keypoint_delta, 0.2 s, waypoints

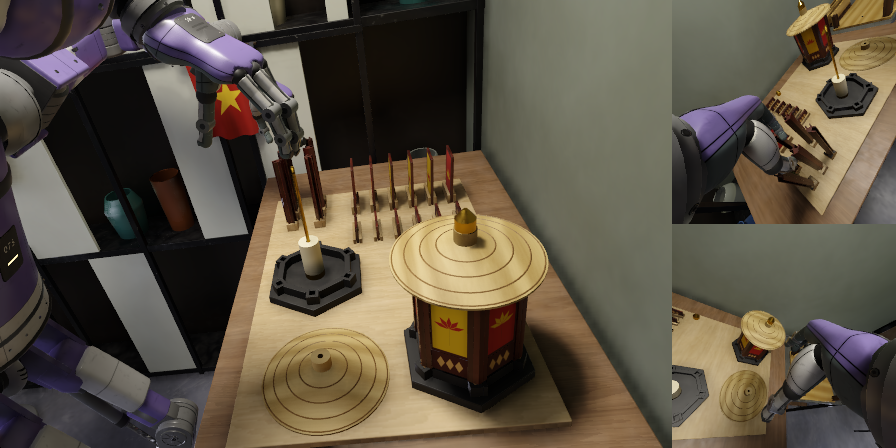R -127 189 491, -1 100 0, 94 1 -34, 96, tips 15 -12 123, 21 106 124, 4 106 125, -13 107 122. L -173 360 910, 0 100 0, -88 0 47, 19, tips 15 -22 124, 15 -69 125, 6 -44 74, -10 -40 66. Base. Camera 564, -8 54 84, 99 15 0

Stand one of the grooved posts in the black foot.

R500500500500500500500500500 L500512503504499499496500503t500499500i500499500m500500501r500499500 B500500500
